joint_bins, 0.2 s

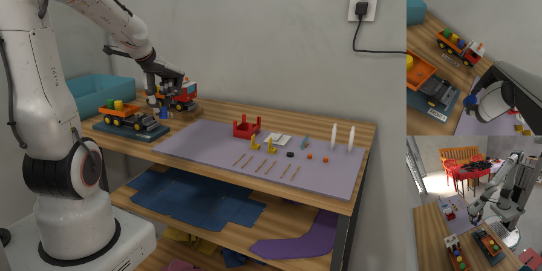R joints -20 -9 126 -32 34 27, 541 154 115, 2 0 -100, 100 4 2, 13, tips 22 42 176, 22 89 178, 9 64 89, -15 61 79, -31 59 72. Torso joints 375. Base. Camera -258 -545 465, 76 51 -40, 55 -84 -3

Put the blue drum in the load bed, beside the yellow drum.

105 135 114 108 146 152 0 128 128 128 128 128 128 128 128 128 128 128 128 128 128 128 128 128 128 128
